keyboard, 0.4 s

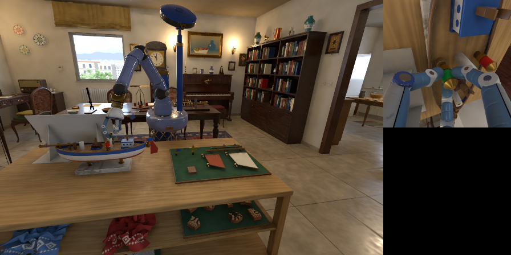R -421 339 892, -13 92 -37, -30 -39 -87, 15, tips 0 -15 145, 14 8 145, -14 8 145. Base. Camera 507, 1 31 95, 100 -2 0

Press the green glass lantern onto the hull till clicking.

> d1 f9 x15
